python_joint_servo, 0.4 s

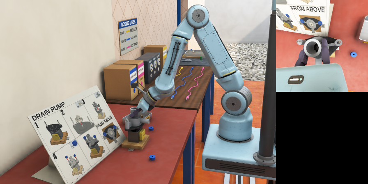R joints 12 23 37 140 -157 40 -41, 506 133 153, 75 14 -65, 19 -98 0, 33. Torso joints 545. Base. Camera 51 1283 643, 33 -89 -30, -94 -33 -5
arm.servo_j([0.208, 0.405, 0.647, 2.442, -2.747, 0.702, -0.722])
arm.gripper.move(0.033)
torso.move(0.545)
base.move(0.000, 0.000, 0.000)

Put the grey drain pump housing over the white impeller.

arm.servo_j([0.224, 0.403, 0.649, 2.445, -2.762, 0.695, -0.715])
arm.gripper.move(0.051)
